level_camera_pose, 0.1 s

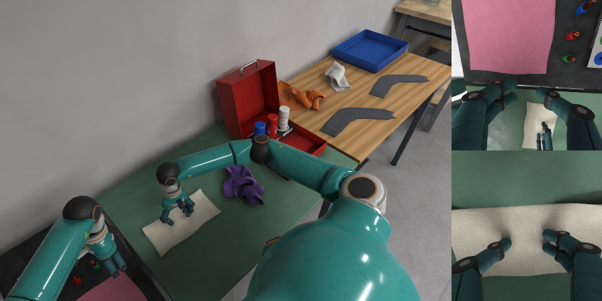R -188 931 609, 1 100 1, 75 -1 66, 46, tips 0 -32 145, 12 32 146, -12 31 146. L -320 788 375, 1 100 0, -69 1 72, 28, tips 0 23 146, 12 -22 147, -12 -22 147. Base. Camera 948, -2 70 71, 100 2 0
R453733402501600501575499566046t500500500i500500500m500500500 L420697344501600500431501572028t500500500i500500500m500500500 B500500500

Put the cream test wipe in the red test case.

R453735402501600501576499566039t500504500i500496500m500496500 L420697344501600500431501572029
